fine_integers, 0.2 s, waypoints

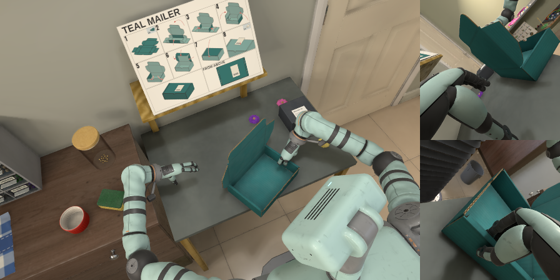R 506 -137 806, 10 3 -100, -36 93 -1, 4, tips 13 29 104, 19 44 105, 3 46 105. L 573 246 881, 3 -38 -93, -5 93 -38, 81, tips 13 11 103, 18 -89 104, 3 -90 106. Base. Camera 41 224 1876, 54 -10 -84, -35 -93 -12
50616,-13666,80601,-5654,29892,147,395,1291,2869,10438,1911,4442,10527,333,4605,10535,57273,24650,88123,-822,30667,-5991,8060,1269,1058,10322,1763,-8874,10436,325,-8977,10570,0,0,0

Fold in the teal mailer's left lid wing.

50154,-12634,80601,-2966,30235,76,0,1559,5254,9391,1663,3061,9800,388,3728,10112,57237,24728,88020,-925,30758,-5942,8060,1295,994,10350,1763,-8838,10439,327,-8997,10567,4,-1,4
